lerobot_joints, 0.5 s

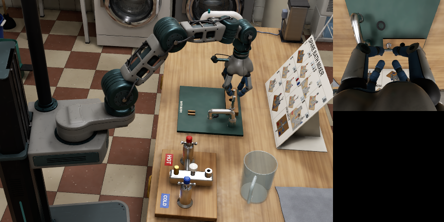R joints -7 -6 36 67 0 76 -22, 685 119 127, 0 0 -100, 83 56 0, 37, tips 0 -28 157, 28 0 157, 0 28 157, -28 0 157. Torso joints 579. Base. Camera 187 -1316 1221, 12 77 -63, 99 -13 3
{"j1.pos": -6.6, "j2.pos": -5.7, "j3.pos": 36.2, "j4.pos": 67.5, "j5.pos": 0.0, "j6.pos": 76.3, "j7.pos": -21.9, "grip.pos": 23, "thumb_x.pos": 0.0, "thumb_y.pos": -28.3, "thumb_z.pos": 157.4, "index_x.pos": 28.2, "index_y.pos": 0.0, "index_z.pos": 157.4, "middle_x.pos": 0.0, "middle_y.pos": 27.7, "middle_z.pos": 156.9, "ring_x.pos": -28.3, "ring_y.pos": 0.0, "ring_z.pos": 157.0, "t1.pos": 578.7, "forward.pos": 0.0, "left.pos": 0.0, "turn_left.pos": 0.0}

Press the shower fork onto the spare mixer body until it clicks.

{"j1.pos": -6.3, "j2.pos": -6.3, "j3.pos": 38.9, "j4.pos": 74.1, "j5.pos": 0.0, "j6.pos": 67.1, "j7.pos": -21.6, "grip.pos": 23, "thumb_x.pos": 0.0, "thumb_y.pos": -28.3, "thumb_z.pos": 157.4, "index_x.pos": 28.1, "index_y.pos": 0.0, "index_z.pos": 157.5, "middle_x.pos": 0.0, "middle_y.pos": 27.1, "middle_z.pos": 157.4, "ring_x.pos": -28.7, "ring_y.pos": 0.0, "ring_z.pos": 156.9, "t1.pos": 578.7, "forward.pos": 0.0, "left.pos": 0.0, "turn_left.pos": 0.0}
